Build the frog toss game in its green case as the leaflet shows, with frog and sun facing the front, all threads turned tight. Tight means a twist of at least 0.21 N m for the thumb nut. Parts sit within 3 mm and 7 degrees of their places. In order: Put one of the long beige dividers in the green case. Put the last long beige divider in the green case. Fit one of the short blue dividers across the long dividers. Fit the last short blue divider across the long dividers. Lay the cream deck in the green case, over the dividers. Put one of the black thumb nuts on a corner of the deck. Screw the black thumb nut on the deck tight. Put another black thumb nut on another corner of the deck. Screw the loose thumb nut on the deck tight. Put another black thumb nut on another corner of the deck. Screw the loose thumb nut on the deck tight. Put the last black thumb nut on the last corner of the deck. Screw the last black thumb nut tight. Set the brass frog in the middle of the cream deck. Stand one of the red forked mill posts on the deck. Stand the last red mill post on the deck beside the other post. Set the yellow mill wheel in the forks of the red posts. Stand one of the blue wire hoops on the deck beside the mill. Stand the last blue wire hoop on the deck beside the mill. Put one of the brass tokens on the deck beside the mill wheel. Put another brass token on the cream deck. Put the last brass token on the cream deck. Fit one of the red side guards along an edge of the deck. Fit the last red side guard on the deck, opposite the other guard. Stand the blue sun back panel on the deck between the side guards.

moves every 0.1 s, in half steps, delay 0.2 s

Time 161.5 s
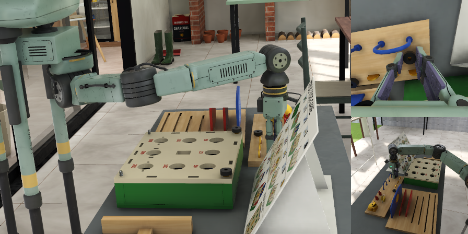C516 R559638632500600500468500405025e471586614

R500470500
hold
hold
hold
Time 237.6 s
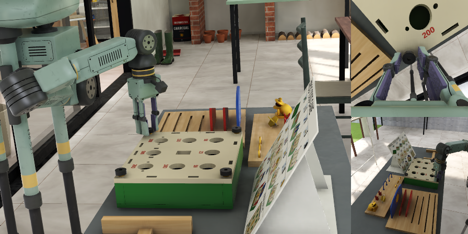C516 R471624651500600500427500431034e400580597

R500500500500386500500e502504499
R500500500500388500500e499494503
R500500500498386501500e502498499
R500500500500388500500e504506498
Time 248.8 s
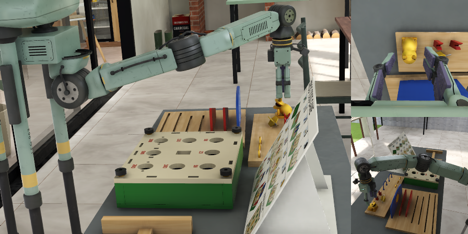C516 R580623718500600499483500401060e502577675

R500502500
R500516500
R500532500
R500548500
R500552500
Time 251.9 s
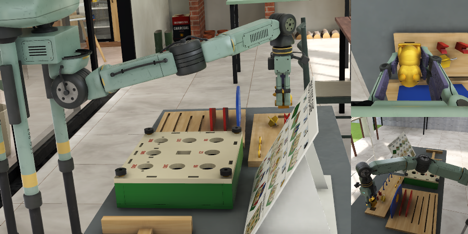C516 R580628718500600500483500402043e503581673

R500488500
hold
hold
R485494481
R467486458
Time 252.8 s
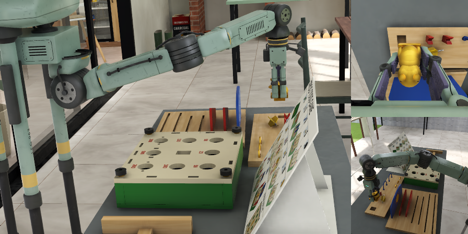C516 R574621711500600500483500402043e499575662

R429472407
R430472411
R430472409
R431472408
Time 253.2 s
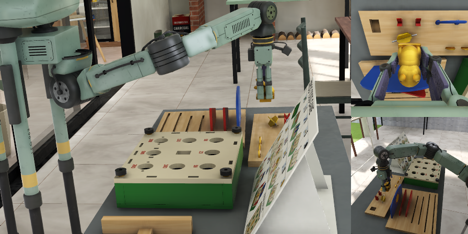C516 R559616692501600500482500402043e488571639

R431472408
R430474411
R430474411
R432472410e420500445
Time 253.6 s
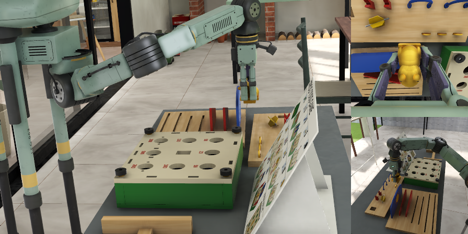C516 R545610673500600500482500402043e473568622

R431472406e417504448
R430474409
R430472409
R430472409
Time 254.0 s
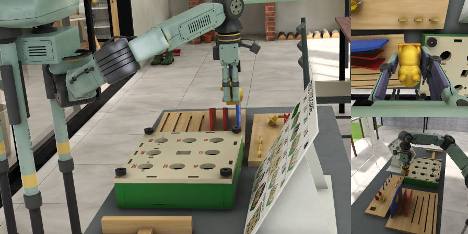C516 R533606657500600500482500402043e456568609

R429476407
R429482407e403486481
R431488408500502500500e401484486
R431496406
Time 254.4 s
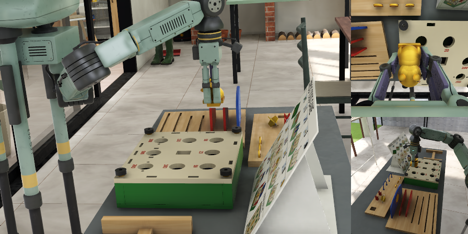C516 R516600635500600500482500402043e437568602

R432512410e413506492
R436534419e415504497
R454564444e436520494
R476586467
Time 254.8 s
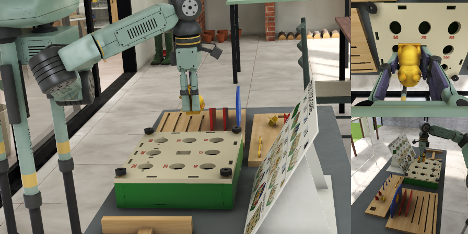C516 R502600616501600501482501402043e417568599

R492584486
R497558497
R498528501
R500508500
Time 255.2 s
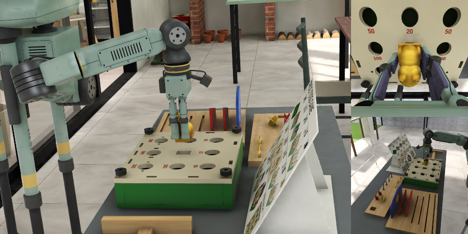C516 R495614608500600501482500402043e407574597

hold
hold
R501506502
R501514502
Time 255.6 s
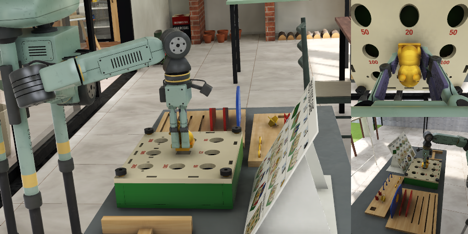C516 R495620607500600500482500402043e407576597

R501516502
R500514500
R500516500
R500516500
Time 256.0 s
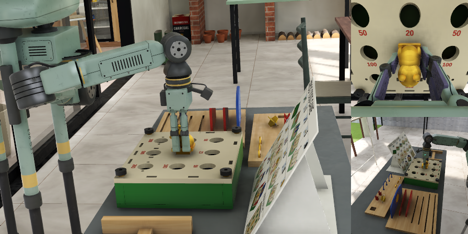C516 R495623608500600500482500402043e407577596

R500508500
hold
hold
R500504500500500500512
hold
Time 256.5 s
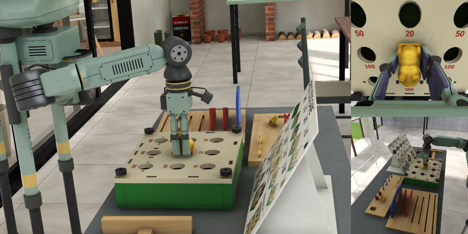C516 R495625608500600500482500402043e407579596

hold
hold
hold
R500500500
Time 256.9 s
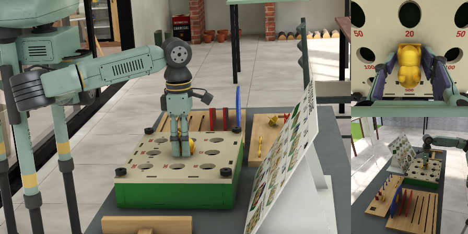C516 R495626608500600500482500402056e407579596

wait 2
R500478500
R500450500
R500420500
R504408505500500500471
R525418526
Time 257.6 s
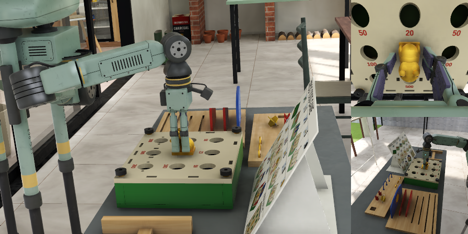C516 R495621608500600500482500402056e407576597

R551446549
R569480565
R578504574
R578518574
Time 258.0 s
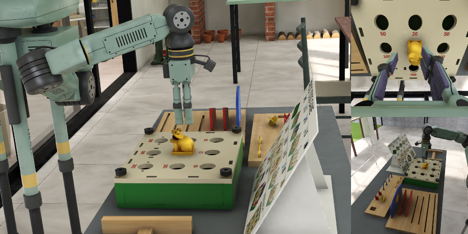C516 R500604613500600500482500402045e414567599

R579520576
R578520574
R575520573
R578520574
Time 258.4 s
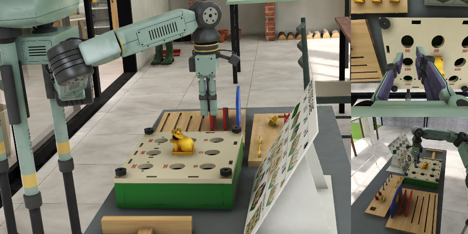C516 R517607628500600500482500402027e433565602

R578520574499498498500
R576520575
R576520575
R578520574
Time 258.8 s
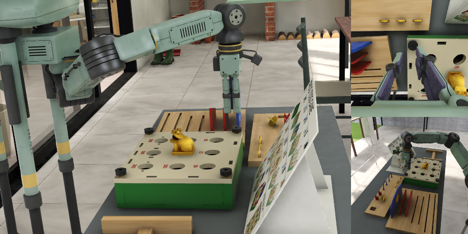C516 R533611644499600500482500402027e452564609

R581520575
R578520574
R578520574
R578522574
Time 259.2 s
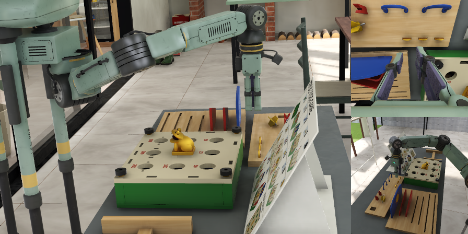C516 R550615660499600500482499402027e470566620

R579524576
R575530571
R569538565502498499500
R548544542
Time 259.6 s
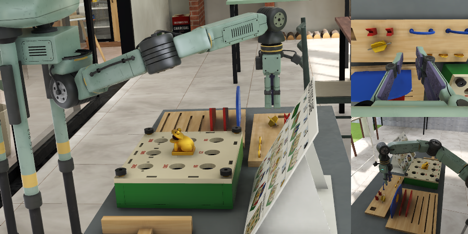C516 R566619676499600500482499402027e486570636

R524542518
R508526503
hold
hold
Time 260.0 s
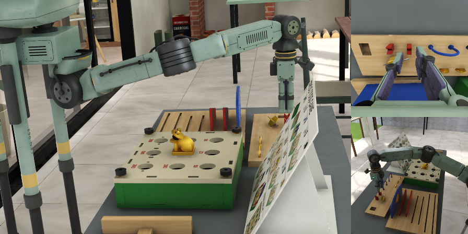C516 R576628686499600500483500401027e495576649

hold
R500500500
R500502500
R500514500
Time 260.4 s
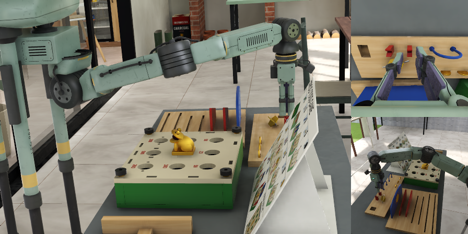C516 R576629686500600500483500401027e495576648

R500528500
R502536499
R502538499
R500530500
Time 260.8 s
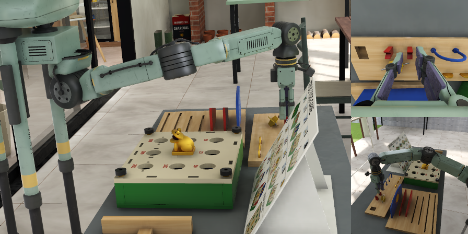C516 R576633686500600500483500401027e495578648

R500522500
R500512500
hold
hold
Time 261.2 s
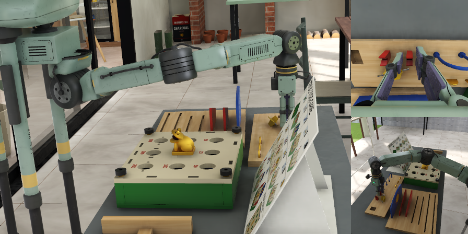C516 R577639686500600500483500401027e495581647

R500498500500500500473
hold
hold
hold
hold
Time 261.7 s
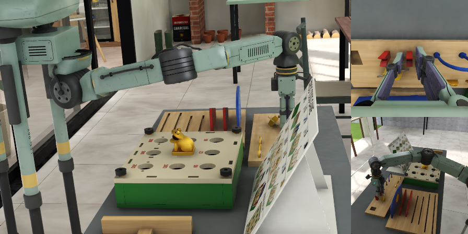C516 R577639686500600500483500401023e495581647

hold
hold
hold
hold
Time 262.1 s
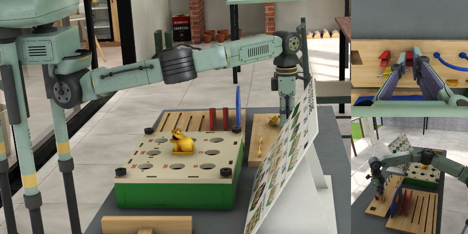C516 R577639686500600500483500401011e495581647

hold
R500482500
R500464500
R498450501
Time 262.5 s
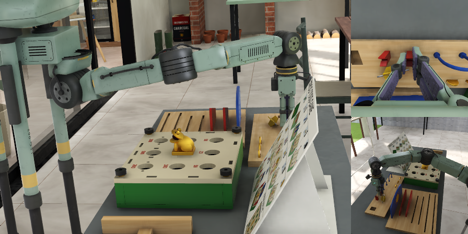C516 R577639686500600500483500401011e495581647

R498454501
R500470500
hold
hold
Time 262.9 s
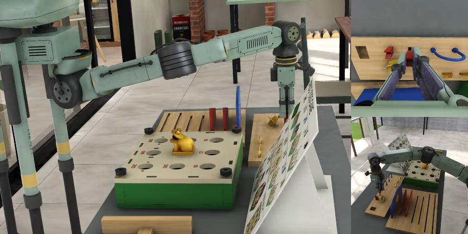C516 R576630686500600500483500401011e495577648

hold
R483494486
R464486470
R442478450
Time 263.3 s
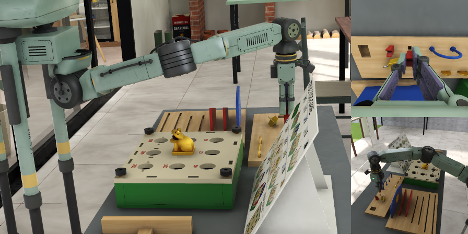C516 R576629686500600500483500401011e495576648

R427474441
R420472436
R417472435
R416472431499502503500
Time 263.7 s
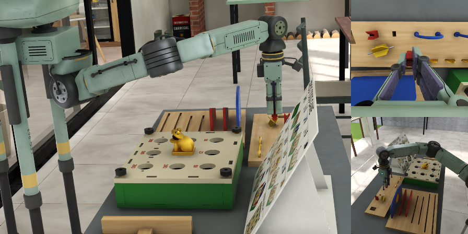C516 R564624675501600500483500401011e486572634

R416470431
R416470433e419490438
R416472433e417492444
R416472433
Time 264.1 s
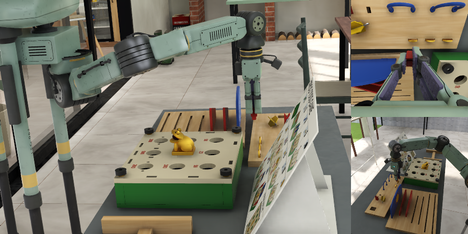C516 R546618661501600500482500402011e469567619

R416470433
R416470433
R418472432
R419472434
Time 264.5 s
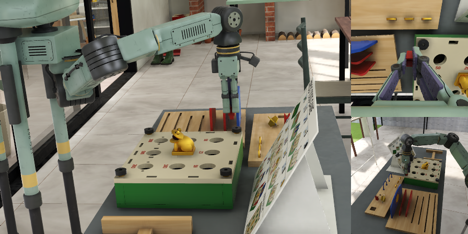C516 R528612647500600500482500402011e451565608

R417472435
R417472435
R418472432
R417472430
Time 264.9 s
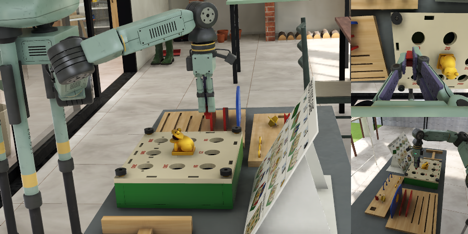C516 R511606633500600500482500402011e431564602

R416476433
R416482433
R415490429
R418504432e408502516
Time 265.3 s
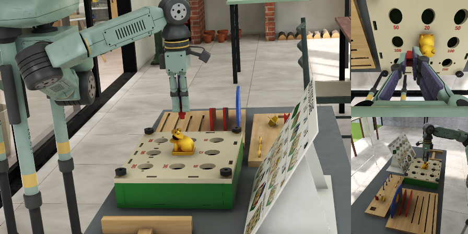C516 R496602621500600500482500402011e411565600

R422524437e412504519
R443554453e433526509
R468578473500502500500
R486578489
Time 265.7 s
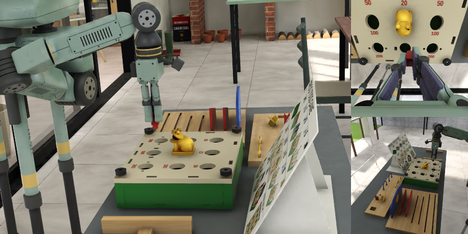C516 R477604605500600500482500402011e392568602

R497558497
R500530500
hold
hold
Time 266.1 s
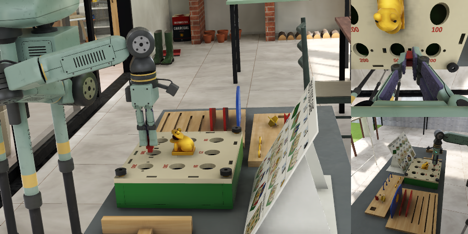C516 R474618603500600500481500402011e386575601

hold
R500508500
R498516501
R498518501
R500516500
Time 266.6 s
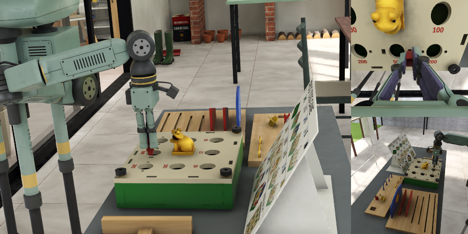C516 R474619603500600500481500402011e386576601

R500518500
R500518500
hold
R500506500
